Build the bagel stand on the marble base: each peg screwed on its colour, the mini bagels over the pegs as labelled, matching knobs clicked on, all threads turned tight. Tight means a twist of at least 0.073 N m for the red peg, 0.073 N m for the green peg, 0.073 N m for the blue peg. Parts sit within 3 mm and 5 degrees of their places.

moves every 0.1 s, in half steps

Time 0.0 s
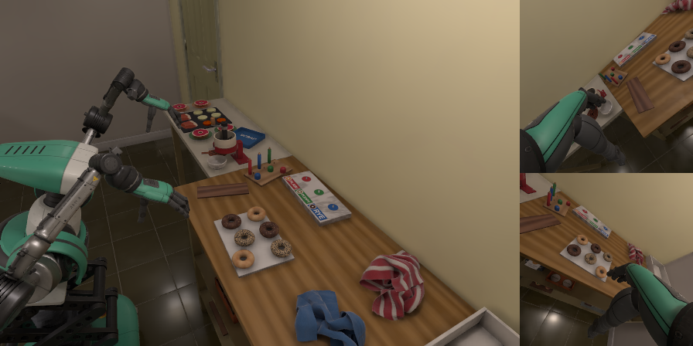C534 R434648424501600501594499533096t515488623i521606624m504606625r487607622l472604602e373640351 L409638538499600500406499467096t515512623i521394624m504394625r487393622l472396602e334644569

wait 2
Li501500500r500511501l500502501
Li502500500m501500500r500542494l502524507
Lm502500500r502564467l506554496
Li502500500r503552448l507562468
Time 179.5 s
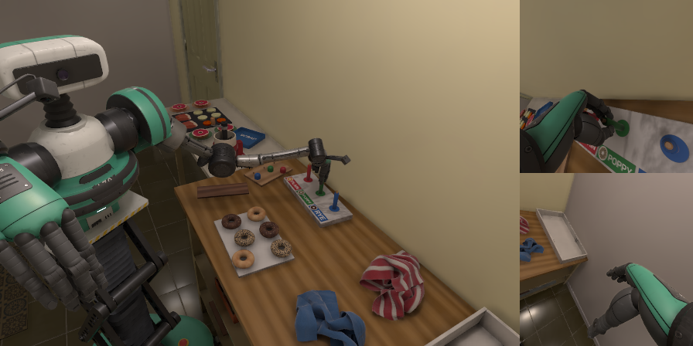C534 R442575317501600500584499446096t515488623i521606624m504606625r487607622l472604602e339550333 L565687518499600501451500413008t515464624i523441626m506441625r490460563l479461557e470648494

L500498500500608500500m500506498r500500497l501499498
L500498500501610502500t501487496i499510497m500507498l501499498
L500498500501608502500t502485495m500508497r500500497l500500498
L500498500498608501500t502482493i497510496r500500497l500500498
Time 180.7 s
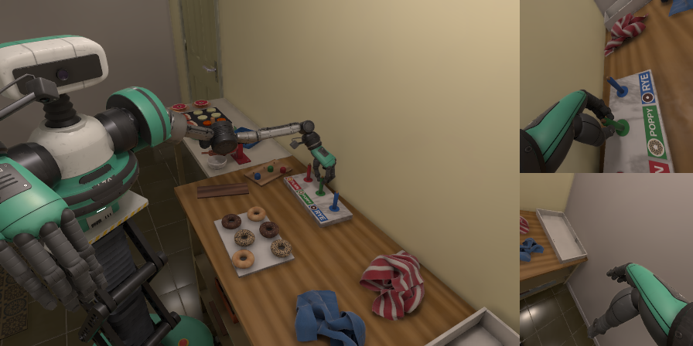C534 R442575317501600500584499446096t515488623i521606624m504606625r487607622l472604602e339550333 L565686518501600500425500566007t516464624i524442626m506442625r490458556l478458551e469636513

Lt501483494m500507497r500499500
Lt500492498i499504499m500503499
L501500497500498500500t500501500i500499500m500499500r500501500
L501500497500488500500r500501500
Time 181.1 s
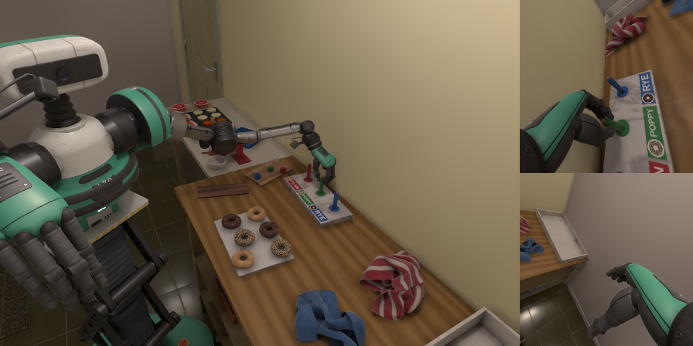C534 R442575317501600500584499446096t515488623i521606624m504606625r487607622l472604602e339550333 L565686518501600500423501564010t515466624i524442626m506442625r490458556l478458551e469636513

L499500498500474500500t500501500i500498500m500498500
L500500500500448500500t500501500i500498500m500498500
L499500498499416498500t500502500i500496500m500496500
L499500496499396498500t501502499m500497500e449558494
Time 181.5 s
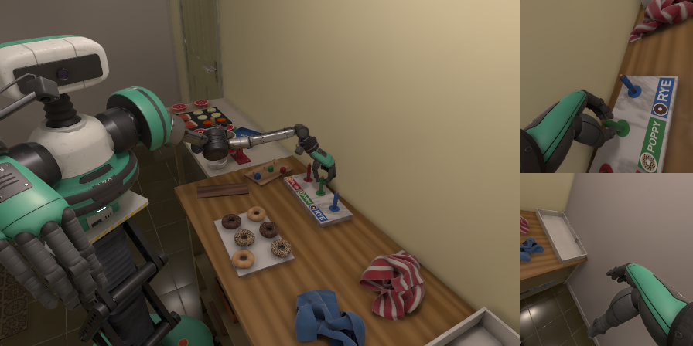C534 R442575317501600500584499446096t515488623i521606624m504606625r487607622l472604602e339550333 L565687518500600500403500524015t515468624i524439626m506438625r490459556l478458551e461644515

L499498496499388498500
L501496497499386498500t500501500i500498500r500501502l501502502
L501498497501386497500r500501506l501502505
L502500499502384499500m501499501r500501505l500501504
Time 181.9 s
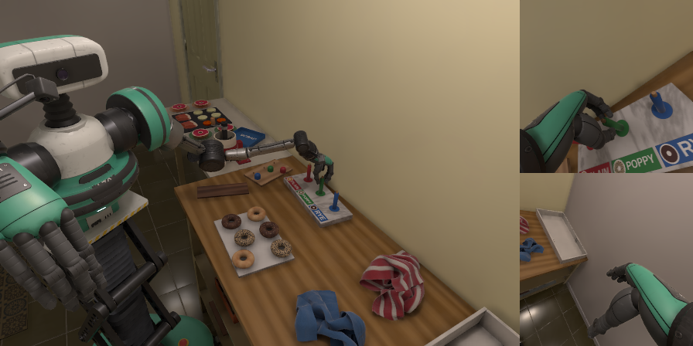C534 R442575317501600500584499446096t515488623i521606624m504606625r487607622l472604602e339550333 L565687518500600499416500445018t516470624i524436626m506437625r490460560l479460554e459652508

L502500499502384499500l500501503
L502498499502388499500r500499504l500500502
L500498500502398499500r500500504
L500498500501410502500r500499503l500500502
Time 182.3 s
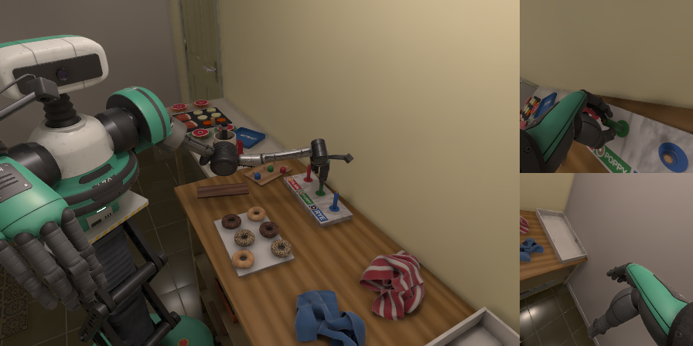C534 R442575317501600500584499446096t515488623i521606624m504606625r487607622l472604602e339550333 L565687518501600500479500402019t515470624i524436626m507436626r490460564l478460556e472646493

L499498498501444502500r500500502
L497498499l500500502
Lt500501500
hold
